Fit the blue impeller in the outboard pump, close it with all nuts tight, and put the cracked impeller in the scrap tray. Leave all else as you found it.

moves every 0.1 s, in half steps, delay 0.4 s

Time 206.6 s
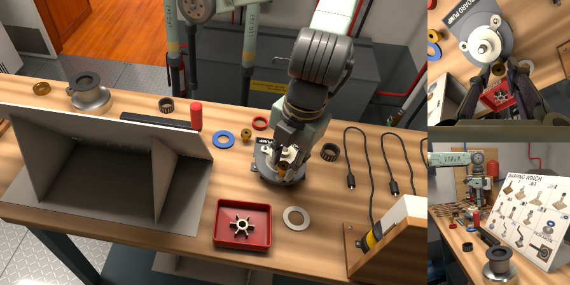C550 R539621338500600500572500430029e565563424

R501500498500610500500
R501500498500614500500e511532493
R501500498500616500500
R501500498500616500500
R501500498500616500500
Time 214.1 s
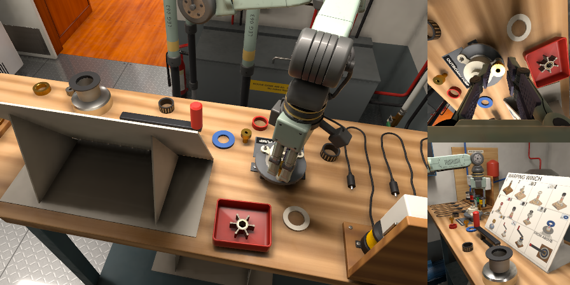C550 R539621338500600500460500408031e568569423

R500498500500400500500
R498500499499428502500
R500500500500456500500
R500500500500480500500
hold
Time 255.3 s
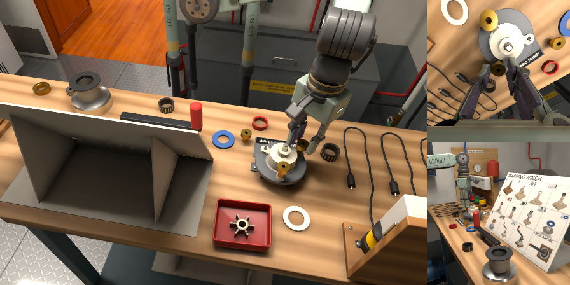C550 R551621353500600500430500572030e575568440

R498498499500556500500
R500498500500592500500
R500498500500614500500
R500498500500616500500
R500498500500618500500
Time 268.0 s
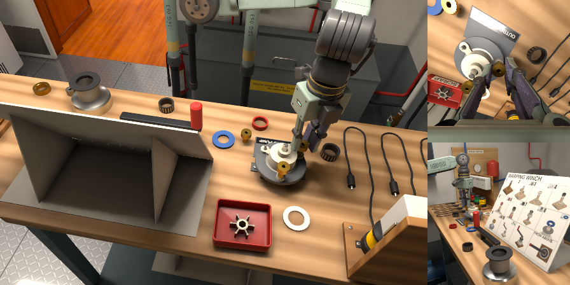C550 R551621353500600501598500517023e577580437

R500500500500458500500
R500500500500420500500
R500500500500400500500
R500498500500394500500e495472509
R500500500500394500500
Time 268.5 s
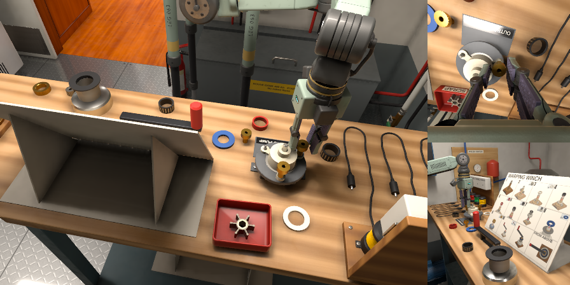C550 R551621353500600501599500511030e577580437

R500498500500396500500
R500500500500396500500
R500500500500396500500
R500500500500394500500
R500498500500394500500
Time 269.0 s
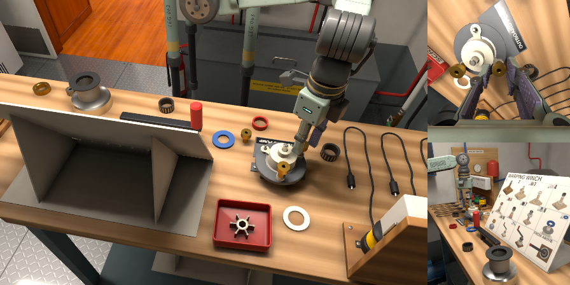C550 R551621353500600500554500584030e576574438

R503498499500394500500e496486505
R502500501500400500500e501500503
R500500500500424500500
R500500500500456500470
hold
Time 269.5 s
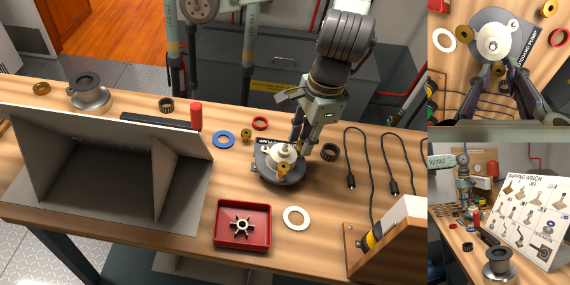C550 R551621353500600500466500594030e575568440

R500500500
R500500500500506500500
R500500500500520500500
R500500500500556500500
R500500500500592500500
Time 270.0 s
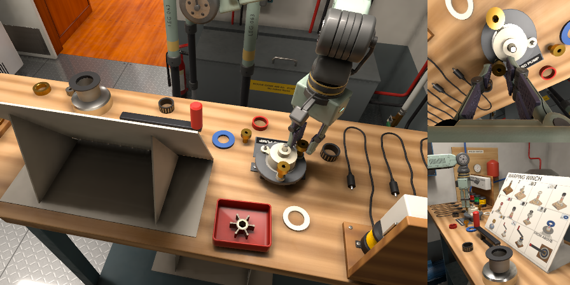C550 R551621353500600500428500569023e575568440

R500500500500614500500
R500500500500616500500
R500500500500618500500
R500500500500618500500
R500500500500620500500
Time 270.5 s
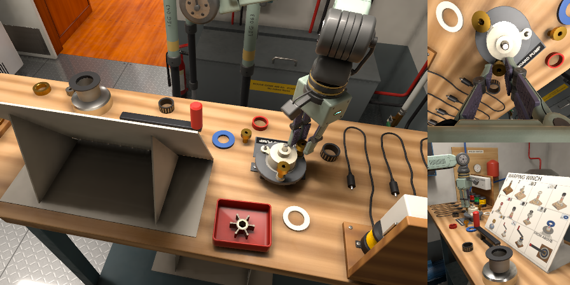C550 R551621353500600500466500594022e576572439

R500500500500616500500e501506498
R500500500500618500500e499492504
R500500500500616500500
R502500501500590500500
R502500501500562500510
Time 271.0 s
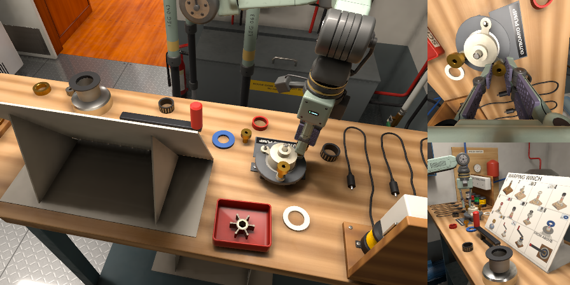C550 R551621353500600500563500578022e577578437

R502500501500532500508
R502500501500514500500
hold
R498500499500492500500
R498500499500458500500
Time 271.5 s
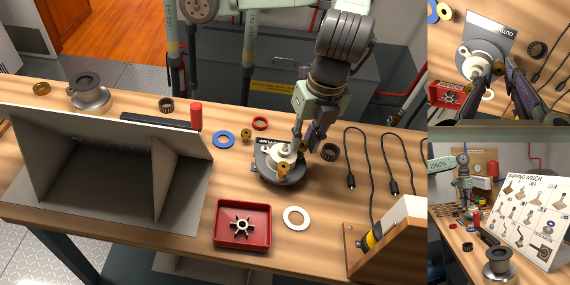C550 R551621353500600500600500510025e577579437

R500500500500422500500
R500500500500398500500
R500500500500392500500
R500500500499394502500
R500500500499396502500e493470508
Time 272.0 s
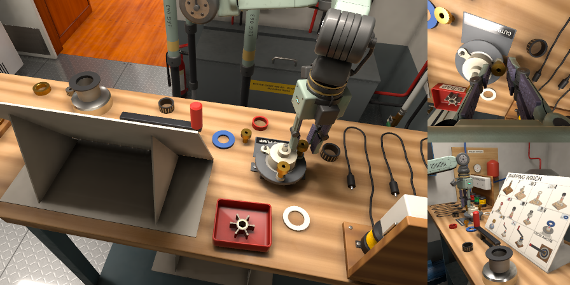C550 R551621353500600500597500525030e577578437

R500500500500396500500
R500498500500394500500
R500500500500394500500
R502500501500394500500
R500500500500392500500e501500503
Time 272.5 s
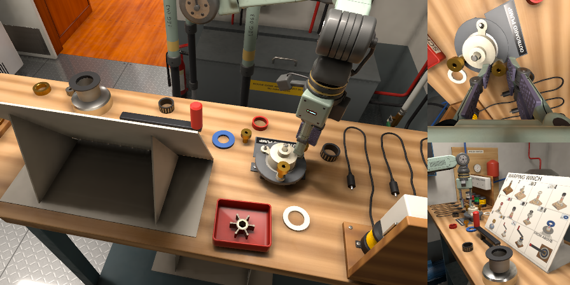C550 R551621353499600500539500592030e576571439

R500498500500400500500
R500500500500426500500
R500500500500458500500
R500500500500482500500
hold
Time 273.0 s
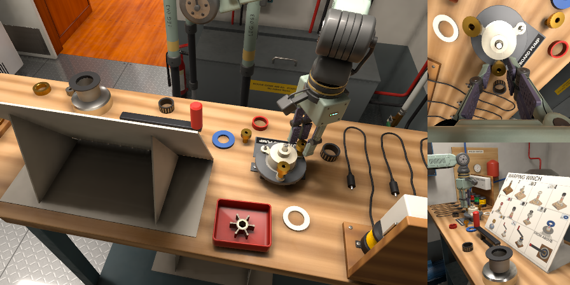C550 R551621353500600500449500586030e575568440

hold
hold
R500500500500502500470
R500500500500504500500
R500500500500508500500
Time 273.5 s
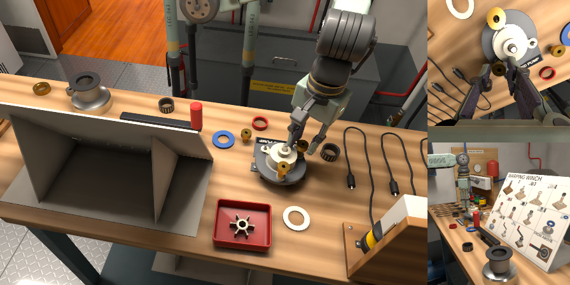C550 R551621353500600500427500568030e574566440

R500500500500518500500
R500500500500554500500
R500500500500592500500
R500500500500614500500
R500500500500618500500
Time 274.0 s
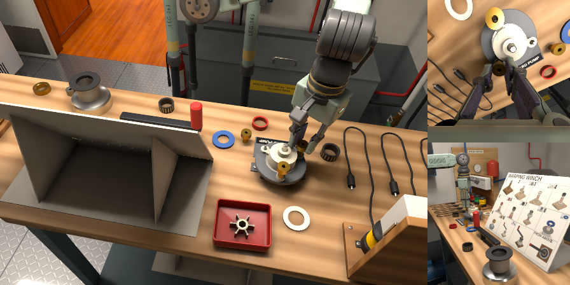C550 R551621353500600500431500573023e574567440

R500500500500616500500
R500500500500618500500
R500500500500618500500
R500500500500618500500
R502500501500616500500e499498502
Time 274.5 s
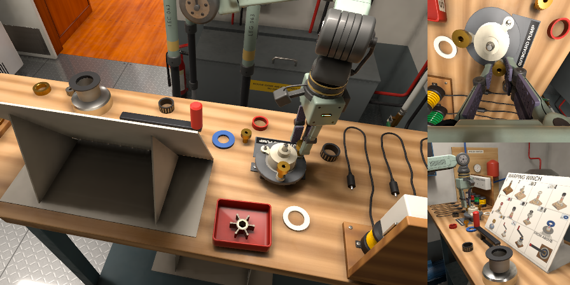C550 R551621353500600500517500598022e576574438

R502500501500614500500
R502500501500590500500e499498497
R502500501500564500510
R502500501500534500508
hold
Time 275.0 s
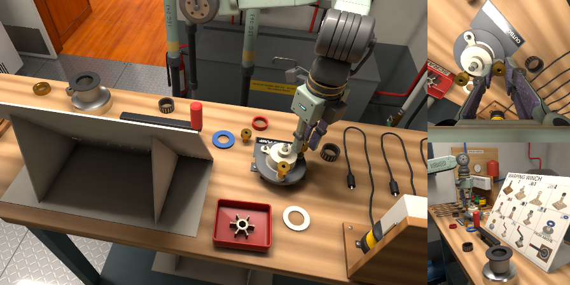C550 R551621353500600500593500536022e577577437

hold
R498502499500494500500
R500500500500460500500
R500500500500420500500
R500500500500398500500
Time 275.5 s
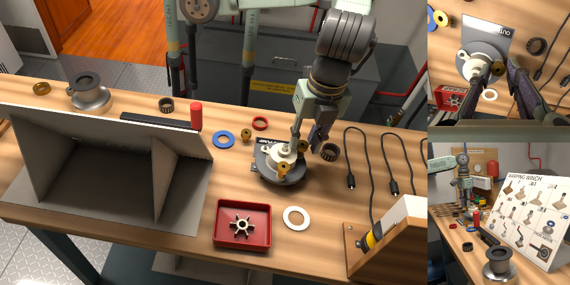C550 R551621353500600500600500507031e577578437

R498500499500394500500
R500500500500394500500
R500500500500392500500
R500500500499392502500e493472508
R500500500500392500500
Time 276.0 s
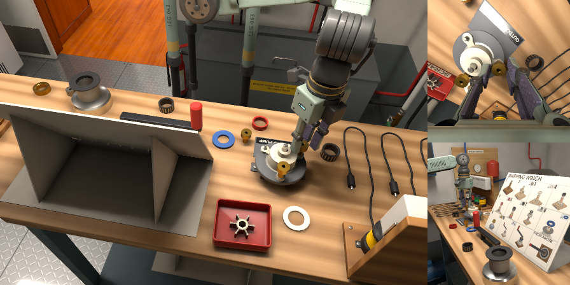C550 R551621353500600500582500557031e577576438

R500498500500394500500
R500498500500396500500e499494504
R500500500500396500500
R500502500500400500500e499496504
R500500500500426500500e501504503
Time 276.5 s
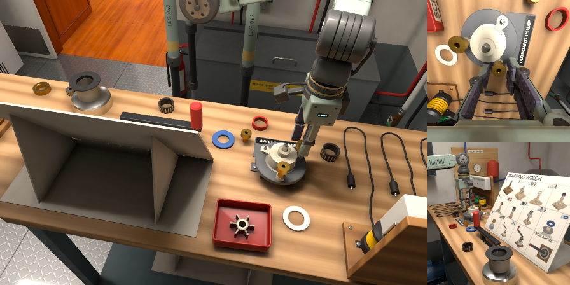C550 R551622353500600500492500600030e574568440

R500500500500458500470e507520498
R500500500500482500500
R500500500500496500500
R499500502500506500500
R499500502500520500500
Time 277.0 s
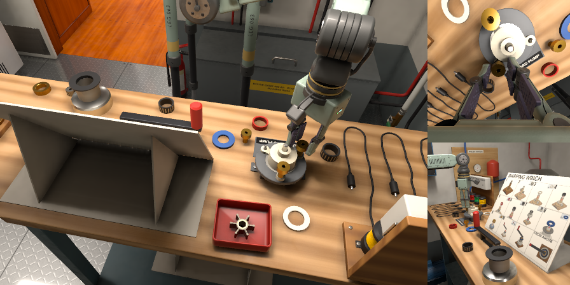C550 R551621353500600500429500571030e575569440

R499500502500556500500
R499500502500594500500
R499500502500614500500
R499500502500620500500
R499500502500620500500
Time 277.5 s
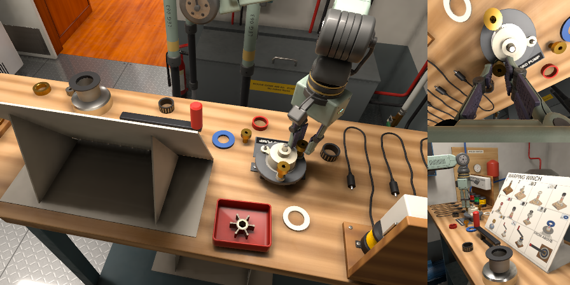C550 R551621353500600500440500580023e576571439

R499500502500620500500
R500500500500622500500e500506494
R500500500500618500500e497490497
R501500498500598500500
R499500502500578500500
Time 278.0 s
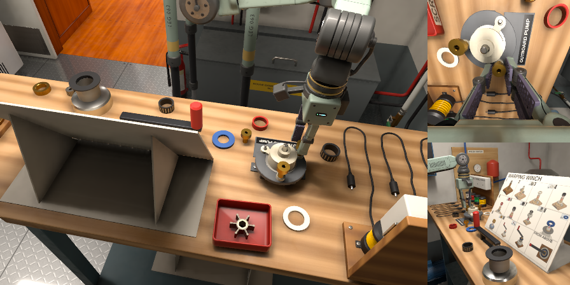C550 R551621353499600500535500594023e577578438

R499500502500564500500
R500500500501560498500
R500500500501558498500
R501500498500550500500
R501500498499532502500
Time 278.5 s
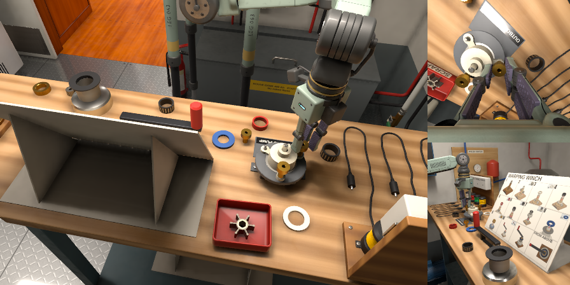C550 R551621353499600500589501545023e577578437

R500500500500516500500
hold
hold
R499500502500516500500
R499500502500528500500
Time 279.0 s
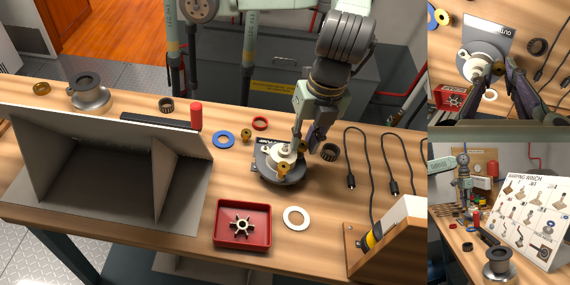C550 R551621353500600501600500508022e577580436

R500500500500524500500
R502500501500512500500
hold
hold
R500500500500500500510
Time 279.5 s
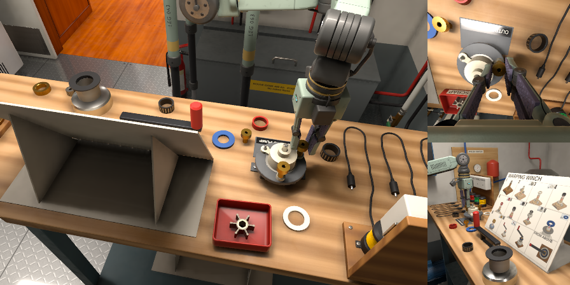C550 R551621353500600500600500496023e578581436

R500500500500500500508
hold
hold
hold
hold
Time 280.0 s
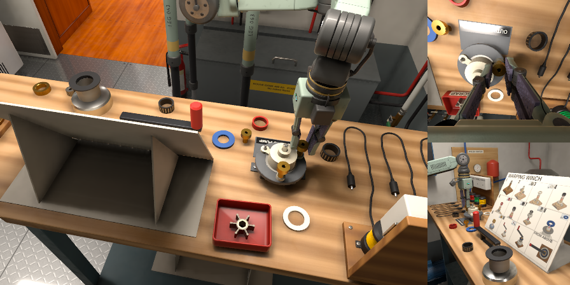C550 R551621353500600500600500494028e578581436

R500492500
R500480500
R500462500
R497452501500496500500
R490452505500480500500
R484462512500460500505
R470478520500432500500
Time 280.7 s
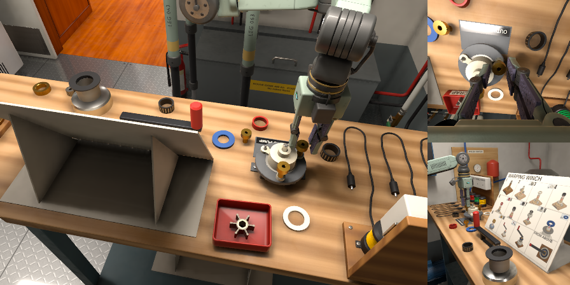C550 R551619353500600500600500494030e577579436

R460496525500408500500
R452514531502394501500
R452524531502388501500e497468528
R452530531500388500500e495464530
R452534533500386500500
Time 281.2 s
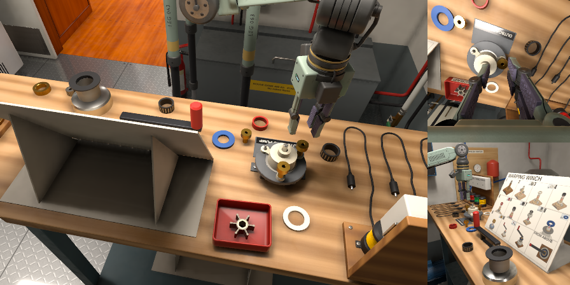C550 R548610355500600500598500520035e576574437

R452538533499386502500e503496518
R452540531499388502500e507510511
R455544530499392502500e510524501
R458540526500400500500e506512502
R469532519500424500500e506514500
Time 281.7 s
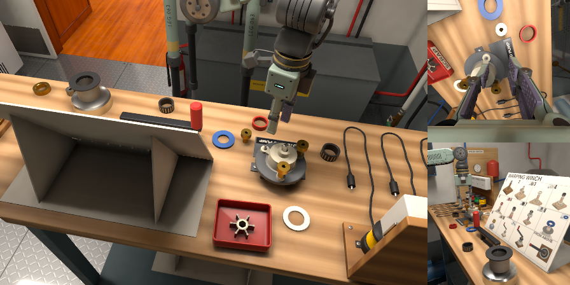C550 R534617364500600500529500596036e575565444

R479522514499448502500e506522496
R489510507501474503500e508522496
hold
hold
hold
